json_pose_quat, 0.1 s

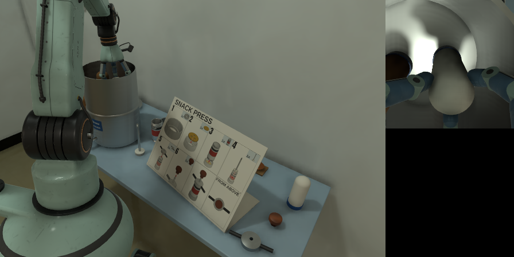R 444 109 282, -2 -7 -100, -87 -50 5, 41, tips 0 -27 145, 27 14 146, -24 15 146. Base. Camera -447 -391 727, 81 16 -56, 22 -97 4
{"arm": {"position": [0.444, 0.109, 0.282], "rotation": [0.036, 0.866, -0.499, 0.008], "gripper": 0.041, "thumb": [0.000, -0.027, 0.145], "index": [0.027, 0.014, 0.146], "middle": [-0.024, 0.015, 0.146]}, "base": [0.000, 0.000, 0.000]}

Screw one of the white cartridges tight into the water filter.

{"arm": {"position": [0.445, 0.109, 0.283], "rotation": [0.038, 0.867, -0.498, 0.007], "gripper": 0.028, "thumb": [0.000, -0.024, 0.143], "index": [0.022, 0.012, 0.144], "middle": [-0.020, 0.013, 0.144]}}
